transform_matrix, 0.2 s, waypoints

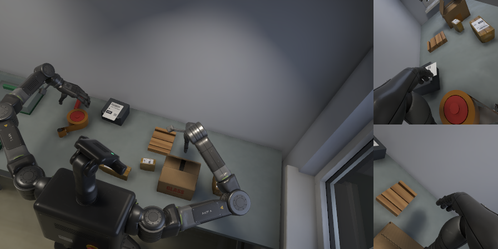R 488 -237 260, 0 0 -100, 99 17 0, 96, tips 15 -12 123, 21 106 124, 4 106 125, -12 107 121, -28 104 102. L 558 369 149, 1 -7 -100, -23 97 -7, 96, tips 15 21 118, 21 -115 119, 4 -115 120, -12 -114 117, -27 -109 99. Base. Camera -348 -282 1387, 63 5 -77, 27 -95 16
right matrix: -0.172 0.985 0.002 0.488 0.985 0.172 -0.003 -0.237 -0.003 0.001 -1.000 0.260; gripper: 0.096; thumb: 0.015 -0.012 0.123; index: 0.021 0.106 0.124; middle: 0.004 0.106 0.125; ring: -0.012 0.107 0.121; little: -0.028 0.104 0.102
left matrix: -0.974 -0.226 0.015 0.558 -0.226 0.972 -0.069 0.369 0.001 -0.071 -0.997 0.149; gripper: 0.096; thumb: 0.015 0.021 0.118; index: 0.021 -0.115 0.119; middle: 0.004 -0.115 0.120; ring: -0.012 -0.114 0.117; little: -0.027 -0.109 0.099
base: 0.000 0.000 0.000

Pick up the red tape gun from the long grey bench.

right matrix: -0.175 0.985 0.000 0.488 0.985 0.175 -0.001 -0.237 -0.001 0.000 -1.000 0.260; thumb: 0.015 -0.013 0.123; middle: 0.004 0.106 0.126; ring: -0.013 0.107 0.122
left matrix: -0.974 -0.226 0.018 0.559 -0.227 0.972 -0.069 0.369 -0.002 -0.071 -0.997 0.141; thumb: 0.015 0.027 0.114; index: 0.021 -0.120 0.116; middle: 0.004 -0.121 0.116; ring: -0.012 -0.122 0.112; little: -0.028 -0.118 0.091
base: 0.000 -0.001 0.000
